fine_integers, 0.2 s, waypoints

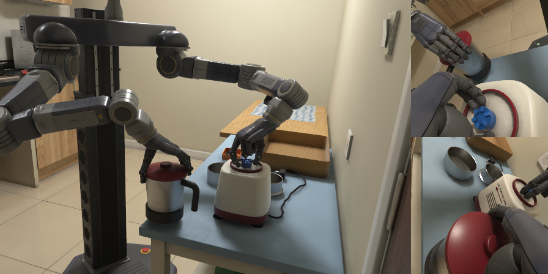R 422 -54 142, 0 0 -100, 9 100 0, 96, tips 15 -10 122, 21 120 114, 4 117 118, -13 116 117, -28 113 96. L 524 177 168, 0 0 -100, 46 89 0, 40, tips 15 -19 124, 24 -75 125, 6 -74 125, -10 -42 59, -22 -41 52. Base. Camera 1133 -525 516, -72 63 -29, 65 76 5
42239,-5381,14200,1420,31377,-9,9600,1541,-1014,12167,2129,11972,11402,429,11710,11846,-1260,11555,11654,-2753,11262,9625,52359,17694,16811,-7485,-30496,15,4039,1533,-1908,12366,2391,-7466,12503,636,-7429,12510,-1000,-4186,5895,-2182,-4079,5233,0,0,0

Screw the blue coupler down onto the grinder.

42211,-5327,14392,1417,31358,3,9600,1367,2891,12263,1840,9917,12030,606,9814,12149,-1059,10645,11956,-2784,11365,9510,52262,17795,16846,-2622,-31283,21,4265,1533,-1808,12366,2389,-7477,12501,632,-7529,12507,-1000,-4086,6395,-2082,-3879,5833,-1,6,2
